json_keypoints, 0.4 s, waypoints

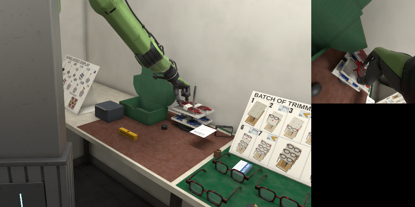R 396 -616 142, -33 -21 -92, 62 -79 -4, 25, tips 15 19 124, 15 72 125, 7 45 62, -10 44 55. Base. Camera -821 -271 578, 93 -15 -34, -14 -99 7
{"arm": {"points": [435.5, -590.0, 252.2, 382.2, -598.1, 142.6, 409.8, -633.3, 140.9], "thumb": [14.6, 18.9, 124.3], "index": [15.4, 72.3, 125.2], "middle": [6.6, 45.1, 62.4], "ring": [-9.9, 43.5, 55.4]}, "base": [0.0, 0.0, 0.000]}

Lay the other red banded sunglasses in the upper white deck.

{"arm": {"points": [435.1, -589.8, 244.3, 386.3, -604.0, 134.6, 404.7, -627.4, 133.5], "thumb": [15.7, 32.2, 121.8], "index": [16.4, 60.0, 122.4], "ring": [-9.9, 43.6, 55.4]}, "base": [0.1, 0.0, 0.000]}
